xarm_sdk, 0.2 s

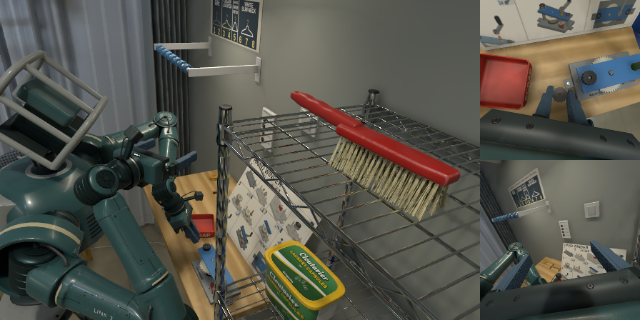R 325 -83 500, 63 77 -7, 77 -63 0, 110. L 391 105 73, 46 -9 -89, -19 -98 0, 25. Base. Camera 332 -787 850, 19 86 -47, 98 -19 5
right.set_servo_cartesian([324.9, -83.0, 499.6, 180.0, -86.0, 50.7])
right.set_gripper_position(850)
left.set_servo_cartesian([391.2, 104.9, 73.0, 179.9, -27.7, -10.7])
left.set_gripper_position(193)
base.move(0.0, 0.0, 0.0)

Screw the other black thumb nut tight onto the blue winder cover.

right.set_servo_cartesian([325.0, -83.9, 499.5, 180.4, -86.0, 50.3])
left.set_servo_cartesian([402.2, 72.4, 98.4, 179.9, -27.6, -6.9])
left.set_gripper_position(1)
